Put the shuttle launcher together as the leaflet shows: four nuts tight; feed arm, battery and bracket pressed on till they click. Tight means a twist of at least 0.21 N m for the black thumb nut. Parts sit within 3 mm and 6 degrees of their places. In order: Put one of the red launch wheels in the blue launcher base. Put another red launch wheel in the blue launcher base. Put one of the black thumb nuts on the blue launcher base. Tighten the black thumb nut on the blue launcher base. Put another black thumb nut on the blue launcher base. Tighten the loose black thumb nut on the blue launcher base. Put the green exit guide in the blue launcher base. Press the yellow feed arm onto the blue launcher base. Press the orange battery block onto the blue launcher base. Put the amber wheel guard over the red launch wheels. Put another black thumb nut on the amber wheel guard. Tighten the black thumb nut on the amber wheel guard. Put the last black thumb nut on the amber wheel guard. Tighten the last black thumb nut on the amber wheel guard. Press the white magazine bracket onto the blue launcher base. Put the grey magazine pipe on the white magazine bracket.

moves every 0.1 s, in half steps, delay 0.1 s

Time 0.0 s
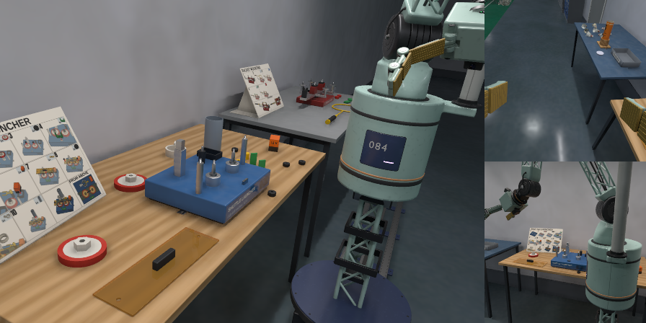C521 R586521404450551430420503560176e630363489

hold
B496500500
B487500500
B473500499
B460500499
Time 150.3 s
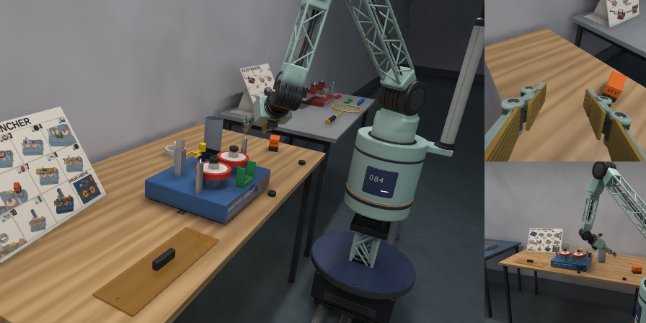C521 R524605629481557580597501523066e572444579

R568532615501534498500
R567530612501532498500
R565528607499530497500
R554524592499526497500
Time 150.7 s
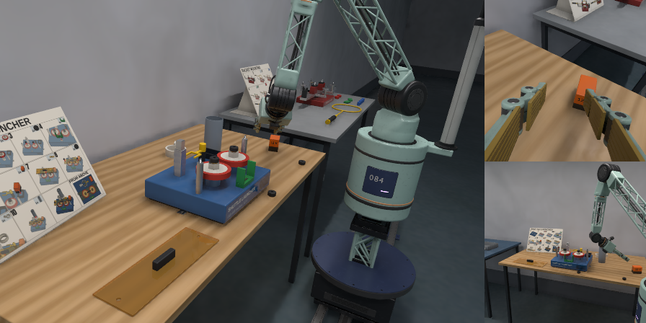C521 R536610650496557582600501504066e562447591

R545520574501522498500
R531514549501516498500
R520510532501510498500
R509504513
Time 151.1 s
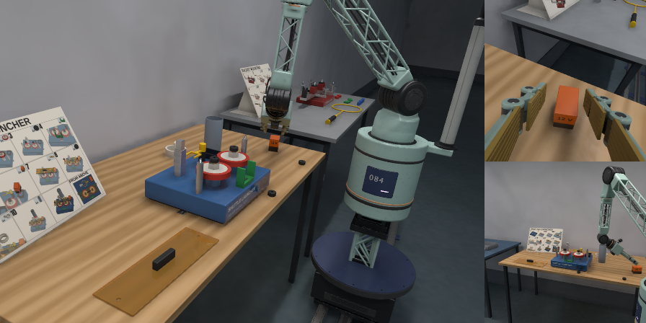C521 R546615666510558581599500488066e555449602

hold
R500500500
hold
hold
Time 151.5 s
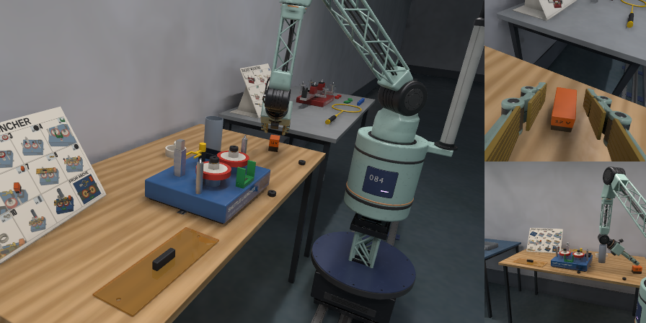C521 R547615667511557581599500487066e554450604

hold
R501506503
R504512506
R504524511500502500500
R506532514
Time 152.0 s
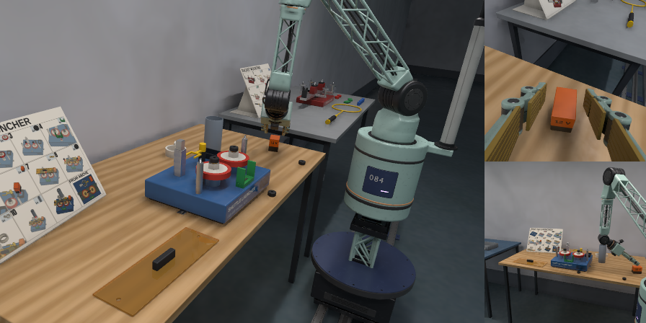C521 R547616668511557581599500487066e553451604

R504538518500502500500
R506536519
R504532515
R504524511
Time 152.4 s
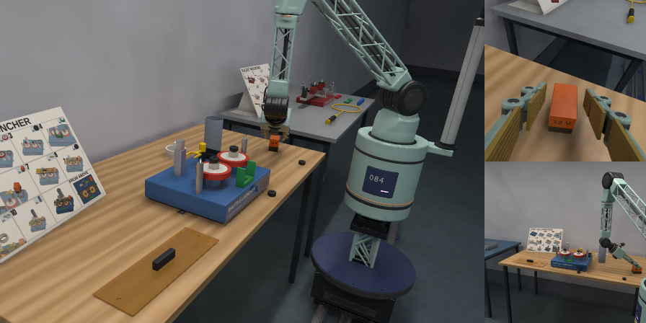C521 R548624671512557581599500485066e546458605

R501516507
R500510504497500501460
R501504503497500501460
R502500501500500500460
